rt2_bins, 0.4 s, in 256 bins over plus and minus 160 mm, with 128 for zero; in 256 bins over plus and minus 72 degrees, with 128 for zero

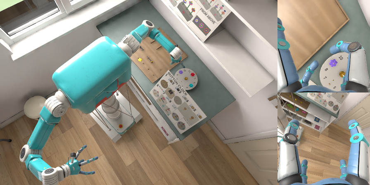R 355 -339 1234, 18 73 -66, 91 -38 -18, 126, tips 0 -73 123, 72 0 123, 0 72 123, -72 0 123. L 191 620 930, -5 33 -94, 2 94 33, 38, tips 0 26 111, 96 0 108, 0 -25 111, -90 0 114. Base. Camera 521 -137 2346, -22 22 -95, 68 73 1

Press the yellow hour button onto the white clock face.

0 128 128 128 128 128 128 0 128 128 128 128 128 128 128 128 128 128 128 128 52 124 129 127 133 139 178 128 128 128 128 128 128 128 128 128 128 128 128 128 128 128
